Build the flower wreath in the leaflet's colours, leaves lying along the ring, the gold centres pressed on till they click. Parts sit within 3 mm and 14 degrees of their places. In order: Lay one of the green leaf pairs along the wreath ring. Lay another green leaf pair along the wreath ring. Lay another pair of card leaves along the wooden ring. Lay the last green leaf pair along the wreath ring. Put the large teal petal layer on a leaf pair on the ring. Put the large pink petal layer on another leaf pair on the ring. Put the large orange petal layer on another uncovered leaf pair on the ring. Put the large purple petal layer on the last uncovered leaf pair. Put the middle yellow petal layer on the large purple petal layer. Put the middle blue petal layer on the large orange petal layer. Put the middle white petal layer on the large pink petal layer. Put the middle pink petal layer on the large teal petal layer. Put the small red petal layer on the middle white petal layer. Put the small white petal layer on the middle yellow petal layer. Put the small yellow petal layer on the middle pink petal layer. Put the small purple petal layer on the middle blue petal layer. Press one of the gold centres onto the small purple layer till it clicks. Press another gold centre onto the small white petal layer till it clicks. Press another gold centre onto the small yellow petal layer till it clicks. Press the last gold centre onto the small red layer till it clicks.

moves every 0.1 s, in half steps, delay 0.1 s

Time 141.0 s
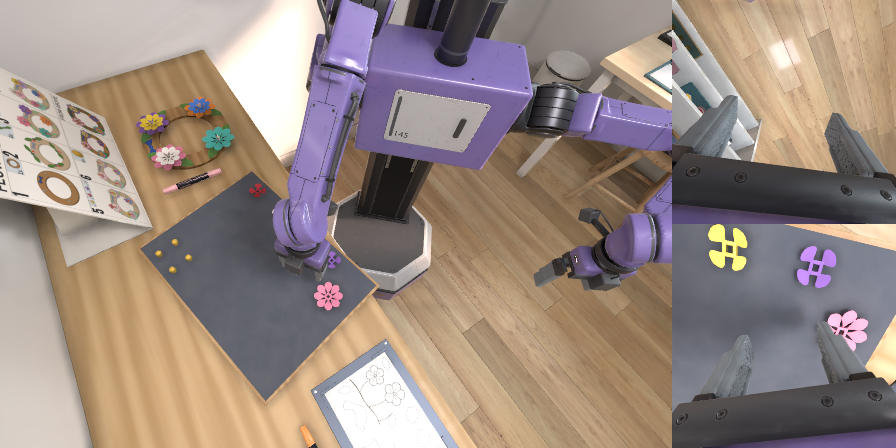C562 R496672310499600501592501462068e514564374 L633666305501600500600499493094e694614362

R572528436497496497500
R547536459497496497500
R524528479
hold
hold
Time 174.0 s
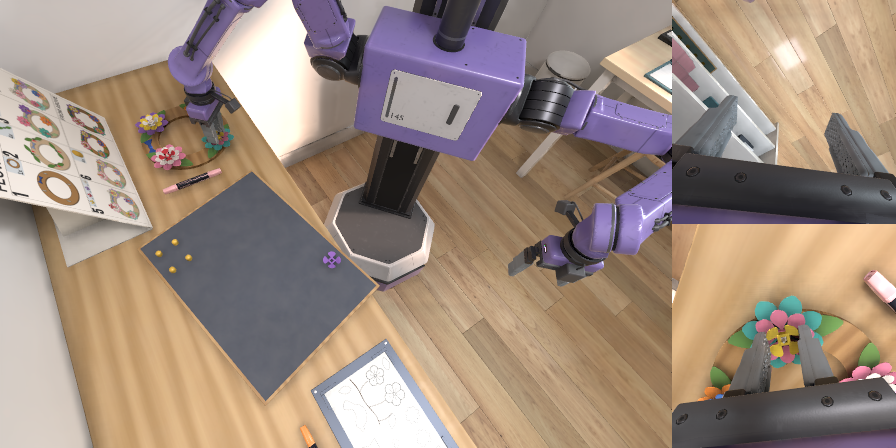C562 R430678411500600500477500403032e487562404 L620666309501600500598499480094e688614357

R501496499
R511480489500496500500
R524464473500490500500
R548462446500480500500
R569472422500472500500
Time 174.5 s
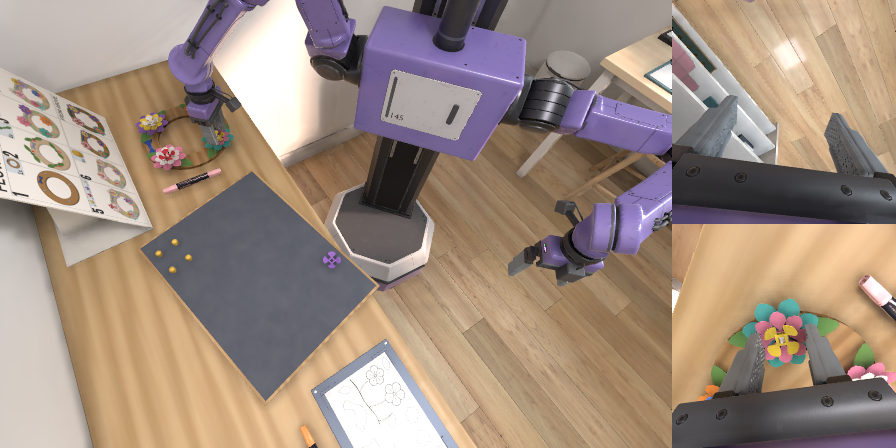C562 R431675409500600500479500402045e490561403 L620665309501600500598499480094e688614357

R585488407500468500500
R589496400500468500500
R592500397500468500500
R592500397499468499500e576504489
R593500398500466497500e568506494
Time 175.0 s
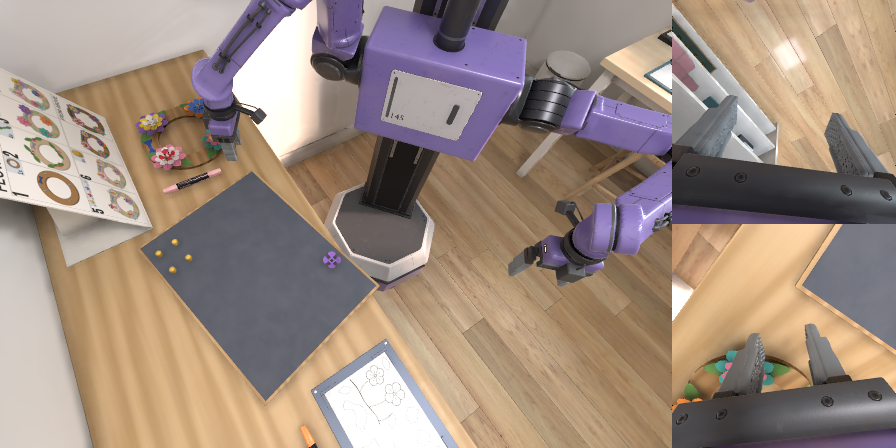C562 R447672391499600500500500400045e508559401 L620666309501600500598499480094e688614357

R593500398500466497500e547498510
R593500395499466499500e524492521
R593500395499466499500e507490524
R593500395499466499500e491490520
R593500395499466499500e484494510
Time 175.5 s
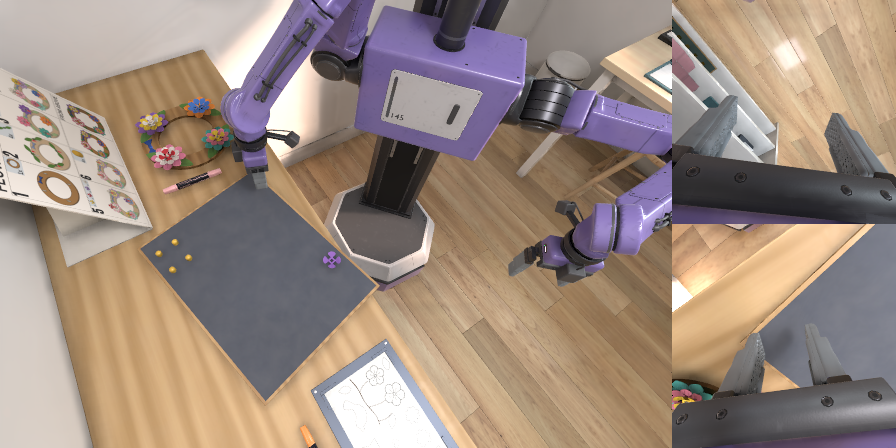C562 R466672370499600501524501403045e518559403 L620666309501600500598499480094e688614357

R593500395499468499500e477498500
R593500395497468497500e473502490
R595500394497466497500e470508479
R593498393497466497500e477512469
R593500393499466499500e479518459
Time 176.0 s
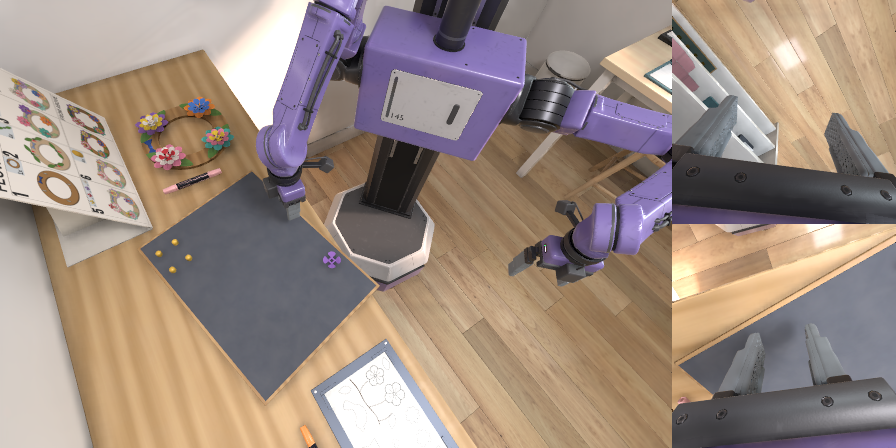C562 R486672349499600501546501411045e515559402 L620666309501600500598499480094e688614357

R592502394499468499500e482524450
R591510398499468499500e477530446
R582518407499470499500e486536441
R564528428499474499500
R542534452499482499500
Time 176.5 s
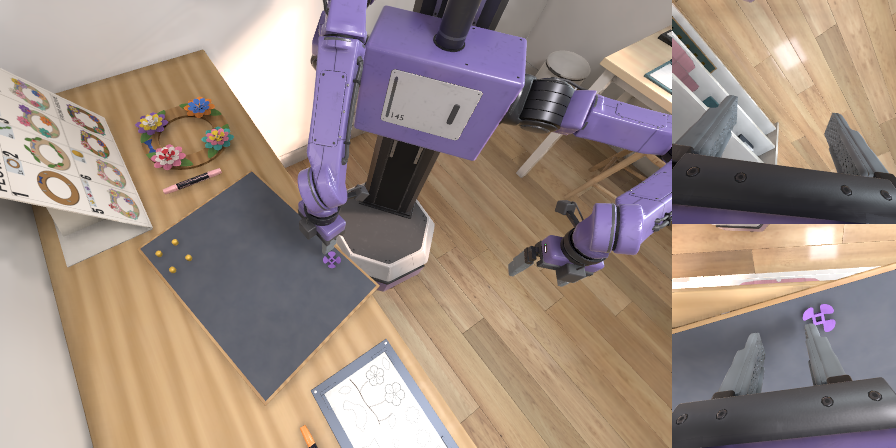C562 R504673328500600501566501425045e511564392 L620666309501600500598499480094e688614357

R523528475499488499500
hold
hold
hold
hold
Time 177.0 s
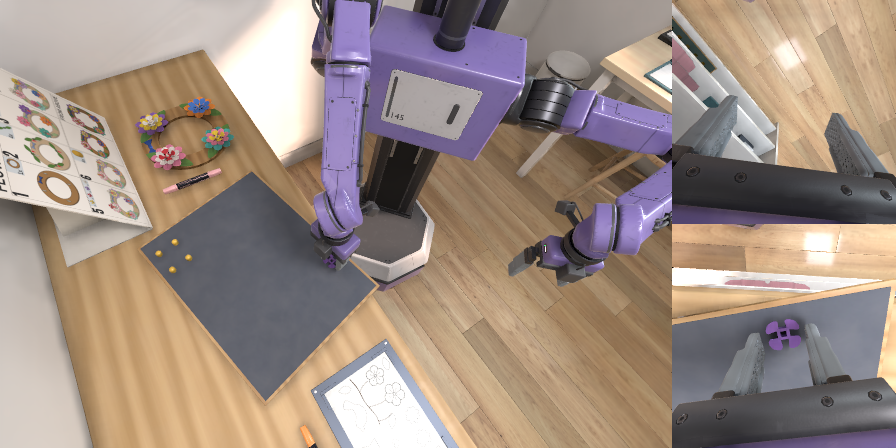C562 R510678321500600500572500431045e512569385 L620666309501600500598499480094e688614357

R499512501
R499522501500502500497
R499522501
R499514501500500500497
R499506499
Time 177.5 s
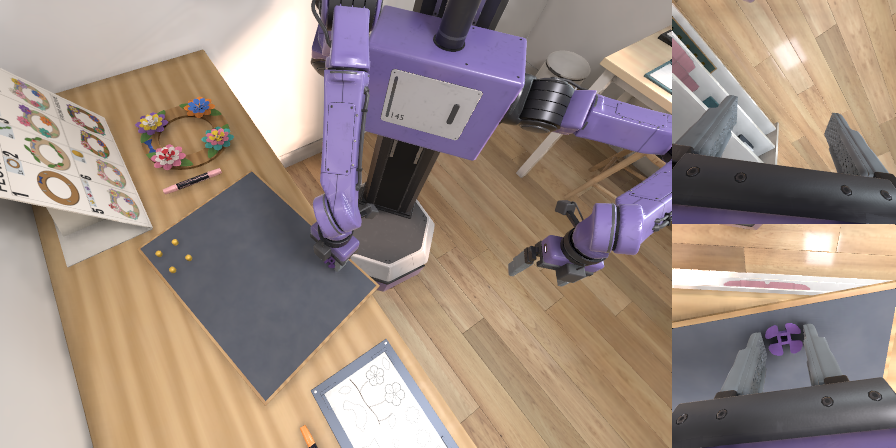C562 R510681322500600500572500430039e512570384 L620666309501600500598499480094e688614357

R500502500499500501497
hold
R500500500500500500497
hold
hold
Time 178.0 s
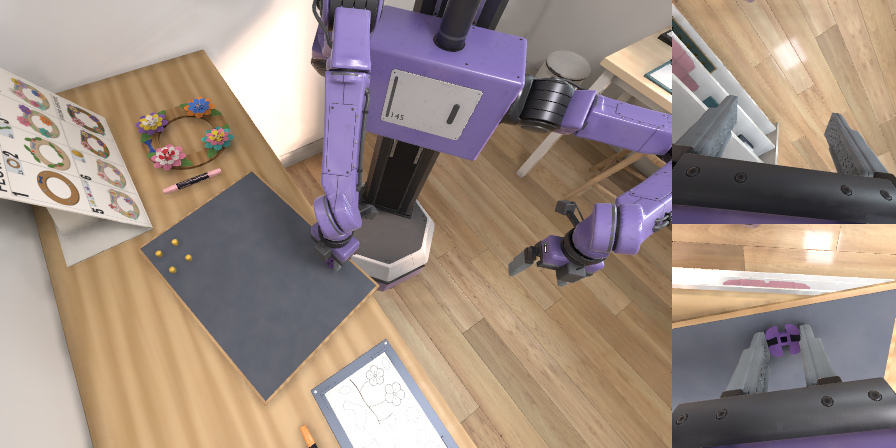C562 R510681321500600500572500430034e512570384 L620666309501600500598499480094e688614357

R499500501500500500497
hold
hold
R500500500
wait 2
R494474506500504500500
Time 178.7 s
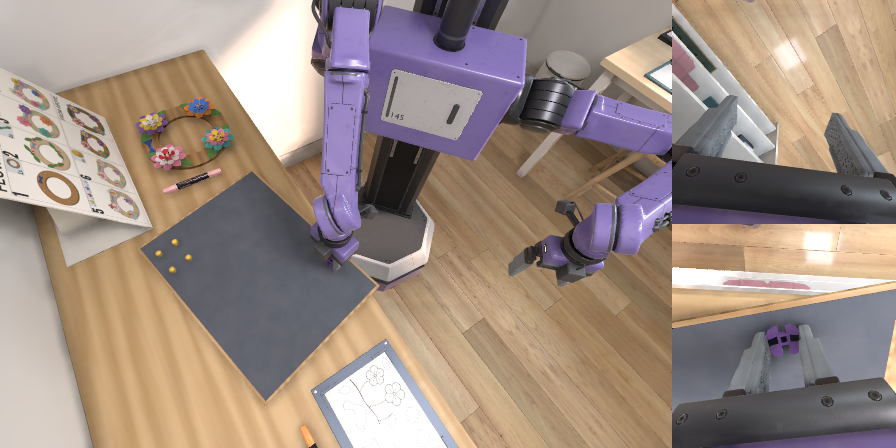C562 R510681322500600500572500430032e512570384 L620666309501600500598499480094e688614357

R484452516500508500500
R460440542500514500500
R438450571500520500500
R419466589500524500500
R411482597500526500500
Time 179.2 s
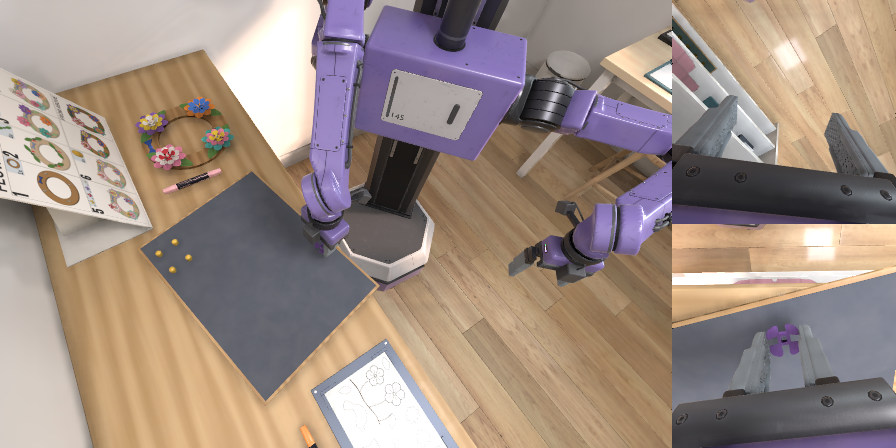C562 R503672329500600500566500425032e510564391 L620666309501600500598500480094e688614357

R409492602501526499500
R408498603500526500500
R408500603500526500500
R407500605501526501500
R409502605503526500500e483486551
